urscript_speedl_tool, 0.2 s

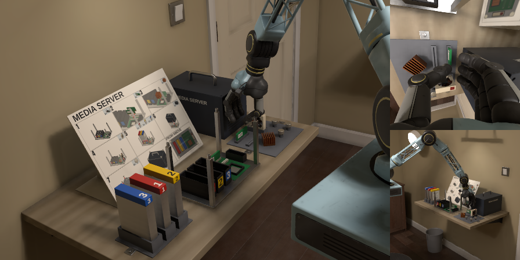R 108 703 1439, -24 96 17, -78 -29 56, 13, tips 0 -19 176, 30 16 178, 0 17 178, -30 16 178. Base. Camera 796, -4 46 89, 100 8 0

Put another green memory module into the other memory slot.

speedl(in_tool([-0.001, -0.006, 0.012, 0.00, 0.00, 0.00]), a=5)
rq_move(234)
set_thumb([0.000, 0.000, 0.000])
set_index([0.000, 0.000, 0.000])
set_middle([0.000, 0.000, 0.000])
set_ring([0.000, 0.000, 0.000])
set_base([0.000, 0.000, 0.00])
